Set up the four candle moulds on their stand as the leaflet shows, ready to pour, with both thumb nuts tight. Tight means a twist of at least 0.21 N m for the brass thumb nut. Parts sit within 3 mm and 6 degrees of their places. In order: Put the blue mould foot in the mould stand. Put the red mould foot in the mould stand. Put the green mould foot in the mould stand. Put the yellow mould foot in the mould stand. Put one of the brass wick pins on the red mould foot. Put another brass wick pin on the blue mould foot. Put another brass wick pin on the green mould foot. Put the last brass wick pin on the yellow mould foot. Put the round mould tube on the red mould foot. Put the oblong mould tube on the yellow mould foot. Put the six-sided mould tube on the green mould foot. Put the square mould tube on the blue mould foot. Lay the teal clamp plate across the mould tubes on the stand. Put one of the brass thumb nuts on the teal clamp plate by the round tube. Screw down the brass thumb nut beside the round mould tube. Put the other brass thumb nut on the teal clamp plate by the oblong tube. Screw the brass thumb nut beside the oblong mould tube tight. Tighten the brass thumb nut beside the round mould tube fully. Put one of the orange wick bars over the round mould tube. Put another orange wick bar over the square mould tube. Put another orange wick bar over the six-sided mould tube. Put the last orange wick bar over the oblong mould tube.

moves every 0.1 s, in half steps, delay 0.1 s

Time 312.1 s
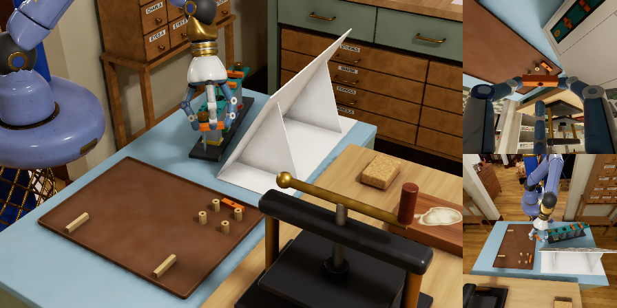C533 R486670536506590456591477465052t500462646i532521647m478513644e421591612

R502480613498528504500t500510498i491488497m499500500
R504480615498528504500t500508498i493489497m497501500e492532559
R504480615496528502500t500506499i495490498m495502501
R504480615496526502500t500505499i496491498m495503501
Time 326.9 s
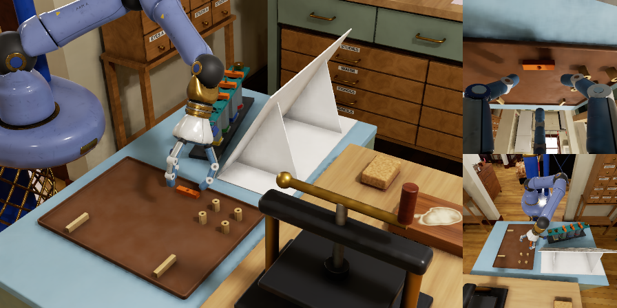C533 R468701521474586457552475419077t500453647i540523646m460523647e440621612

hold
hold
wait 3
R500514502
R500528502502498498500
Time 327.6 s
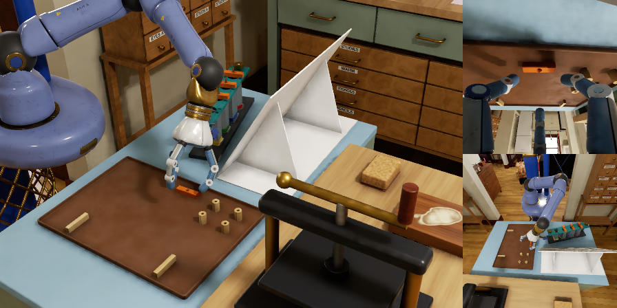C533 R468701521474586457552475419077t500453647i540523646m460523647e440621612

R500530500
R498524500
R498514500
hold
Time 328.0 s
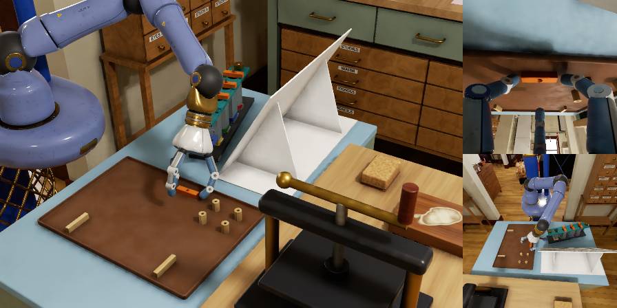C533 R468707522475587457553475419077t500453647i540523646m460523647e441623611

Rt500503500i498499500m502499500
Rt500508500i493496500m507496500
Rt500502500i498499500m502499500
Rt500506499i492495499m508495499
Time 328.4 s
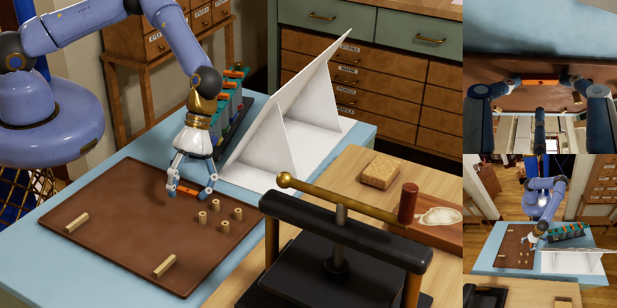C533 R468707522475587457553475419068t500459647i537521646m463521647e441623611

R500498500t500510498i487492497m514492497
R500482500t500512497i485491496m515491496
R502460502t500513498i487491497m512493497
R503434510t500513497i488488496m507496498
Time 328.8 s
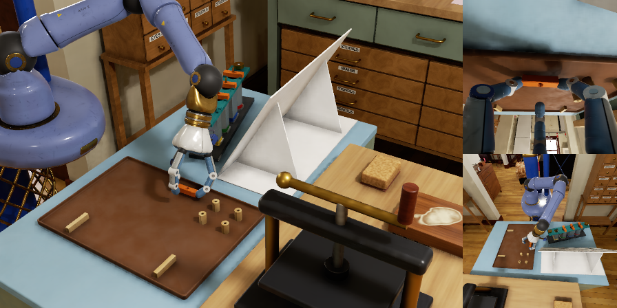C533 R468704522475587457553475419051t500462646i530522645m478513643e440620611

R506414521500498500500i490486497
R510410539500496500500t500511498i492485497m501500500e468460533
R514416558500494500500t500509498i494486498m497502501e465466543
R518430574500492502500t500507499i496487498m495503502e463472546
